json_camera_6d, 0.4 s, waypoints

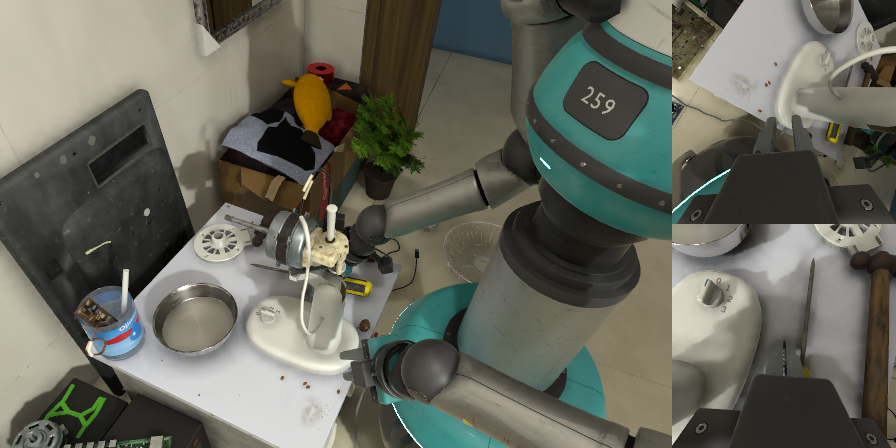R -56 125 921, -54 54 64, 16 -68 71, 2. L 21 219 703, -38 25 89, -18 -96 20, 20. Camera 752, 6 -71 -70
{"right": {"position": [-0.056, 0.125, 0.921], "rotation": [-0.822, -0.494, -0.281, 0.164, -0.680, 0.715], "gripper": 0.002}, "left": {"position": [0.021, 0.219, 0.703], "rotation": [-0.909, 0.083, -0.409, -0.176, -0.965, 0.195], "gripper": 0.020}}

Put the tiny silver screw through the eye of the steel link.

{"right": {"position": [-0.054, 0.112, 0.913], "rotation": [-0.787, -0.234, -0.572, -0.151, -0.825, 0.545], "gripper": 0.000}, "left": {"position": [0.021, 0.219, 0.703], "rotation": [-0.909, 0.083, -0.409, -0.176, -0.965, 0.195], "gripper": 0.020}}
